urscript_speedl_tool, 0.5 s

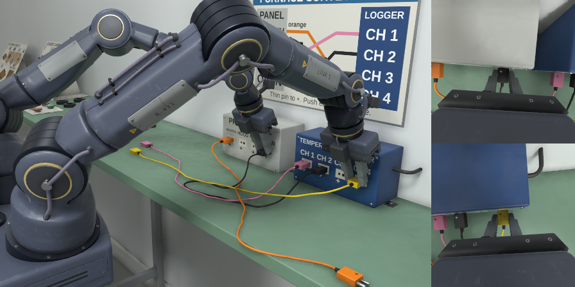R 306 338 863, 31 91 26, 64 0 -77, 24. L 129 337 1080, 31 91 26, 64 0 -77, 24. Base. Camera 406, 0 29 96, 100 0 0

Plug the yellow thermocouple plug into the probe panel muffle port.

speedl(in_tool([-0.001, 0.000, -0.002, 0.00, 0.00, 0.00]), a=5) # right
rq_move(168) # right
speedl(in_tool([-0.001, -0.001, -0.002, 0.00, 0.00, 0.00]), a=5) # left
rq_move(168) # left
set_base([-0.001, 0.000, 0.000])
